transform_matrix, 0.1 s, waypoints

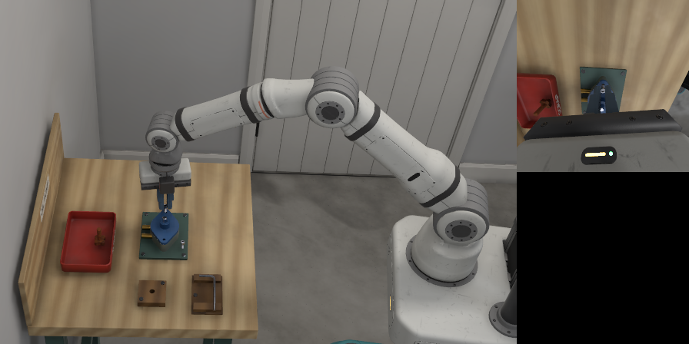R 706 -40 72, -1 0 -100, -96 -29 1, 8. Camera 493 1197 1427, 1 -71 -70, -99 -10 9
matrix: 0.288 -0.957 -0.012 0.706 -0.958 -0.288 -0.003 -0.040 0.000 0.012 -1.000 0.072; gripper: 0.008

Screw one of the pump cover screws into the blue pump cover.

matrix: 0.300 -0.954 -0.010 0.705 -0.954 -0.300 0.000 -0.041 -0.003 0.009 -1.000 0.068; gripper: 0.000
